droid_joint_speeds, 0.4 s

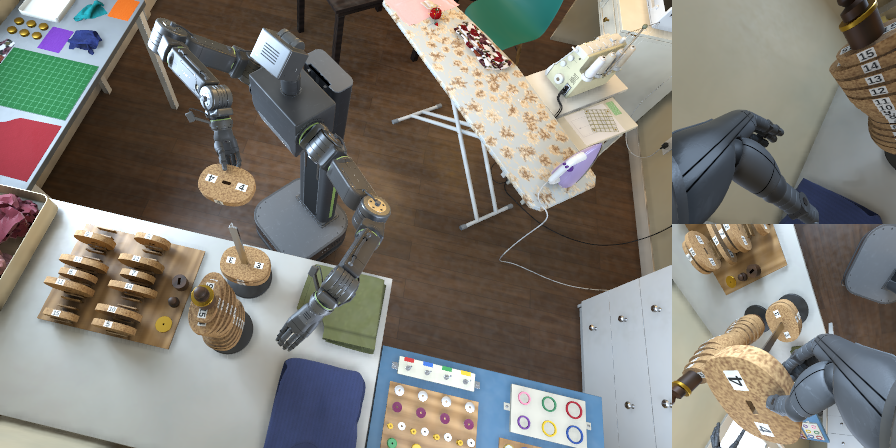R joints 129 19 -88 111 101 -48 -141, 399 158 523, 43 90 -6, -3 -6 -100, 17, tips 12 23 105, 17 53 105, 3 53 105, -10 53 102, -23 50 91. L joints 144 78 -119 60 102 -68 -19, 504 629 450, 21 1 -98, -98 -5 -21, 81, tips 13 10 103, 18 -89 104, 3 -90 105, -11 -90 102, -24 -88 86. Torso joints 762. Base. Camera 623 806 1569, -32 -28 -90, -78 63 8

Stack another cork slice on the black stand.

[-0.02, -0.03, -0.01, -0.04, 0.00, 0.00, -0.03, 0.97, 0.000, 0.000, 0.000, 0.000, 0.000, 0.000, 0.000, 0.000, 0.000, 0.000, 0.000, 0.000, 0.000, 0.000, 0.000, -0.05, -0.04, -0.01, -0.07, 0.05, 0.03, -0.04, 0.00, 0.000, 0.000, 0.000, 0.000, 0.000, 0.000, 0.000, 0.000, 0.000, 0.000, 0.000, 0.000, 0.000, 0.000, 0.000, 0.000, -0.022, -0.060, 0.281]
